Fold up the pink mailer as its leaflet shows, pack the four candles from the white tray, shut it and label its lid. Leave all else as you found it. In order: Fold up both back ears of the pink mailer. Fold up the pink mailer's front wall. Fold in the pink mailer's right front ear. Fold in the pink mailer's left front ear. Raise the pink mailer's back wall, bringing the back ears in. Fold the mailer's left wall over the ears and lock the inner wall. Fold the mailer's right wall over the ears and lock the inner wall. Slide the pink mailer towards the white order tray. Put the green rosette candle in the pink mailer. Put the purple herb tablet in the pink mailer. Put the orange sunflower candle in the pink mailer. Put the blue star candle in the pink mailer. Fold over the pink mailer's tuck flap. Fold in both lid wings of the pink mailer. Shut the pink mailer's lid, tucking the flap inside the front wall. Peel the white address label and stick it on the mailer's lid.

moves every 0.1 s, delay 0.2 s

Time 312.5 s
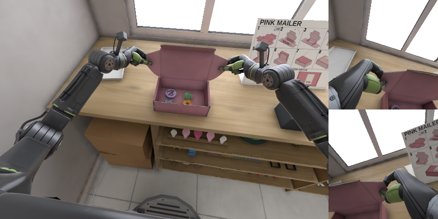C553 R561603383427557538546500589000t515542623i523553625m510555625r490540560l479540554e609590271 L486603393580558516520500402000t513459623i522447624m506445625r490457556l478458551e414599297 E508553

R498499494500506500500 L500500494500493500500
R495500490500512500500 L500500489500487499500
R493499487500515500500i497484493m495485492r500501499l500501499 L501501486500483499500
R492499488500516500500 L503501486500482499500
R490500490500516500500t507528485i495485493r499501499l500501499 L504501487500483500500t506473487i499512495
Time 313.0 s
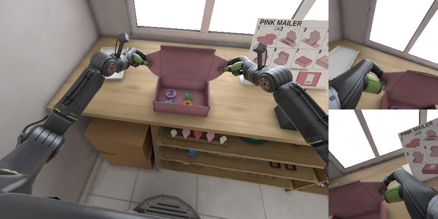C553 R560603380432557547557500582000t515542624i523552625m509556625r490541557l478541552e607595268 L485603390578557527532500405000t513458623i522448624m506445625r490457556l478458551e416604293 E508553

R490502490500516500500t511529485i493489495r499501499 L506500488500483500500
R488502491500516500500i495487494m505485492 L509500489499483499500e526514495
R486502492499517500500i498485493r500502499 L511500489499483499500i498510495m498518489e528512497
R483501492499517501500 L514500489500483500500e532511497
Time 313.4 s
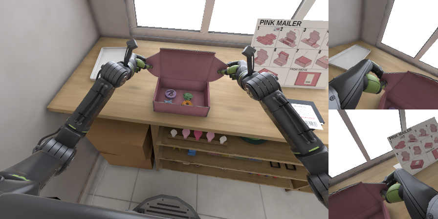C553 R558603377446556563575499566000t510542623i523552625m501556625r490542556l478542551e599603268 L486603386568557546556500417000t513458623i523448624m506445625r490457556l478458551e425611289 E508553

R481500493500516501500t508527486i491484492m496483491 L516499489500483500500e534508498
R480500495500516500500 L517498490500484500500e531503503
R479500496500516500500 L519499491500484500500i496513494m497516491e526498508
R479504496501514500500t513527486i500481491m503484491 L518500491502486499500e520496508
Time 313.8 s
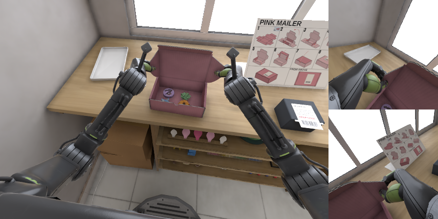C553 R554603374464556574590500544000t512544623i522553626m504557626r490543556l478542551e586609272 L490604383554557562576500435000t516459624i525446625m508447624r490457556l478458551e438615289 E508553

R481507496502511501500m505487493 L516502490503489498500e517500502
R485509493505508502500 L513506489505493497500i497515494m498514492
R489511490508504502500t508529485m503491495 L510509487507497496500
R491512488509501503500t505529485m500489494 L507512485508500495500
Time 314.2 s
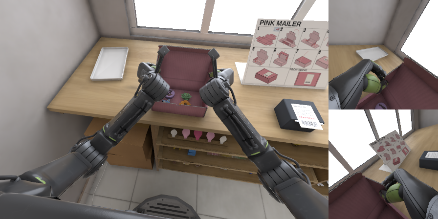C553 R548604373480553582597499524000t516542624i522555626m504553624r490543556l478542551e576612274 L494604380540553575588500453000t517459624i523445625m507447624r490457556l478458551e445615289 E508553

R493515487510499503500e505511480 L504515485509501494500
R494518488511498503500 L504517486510502494500
R494519489511498503500 L504519487510503495500t501472486i496515494
R494521490510498502500t503529486 L504521488509503495500
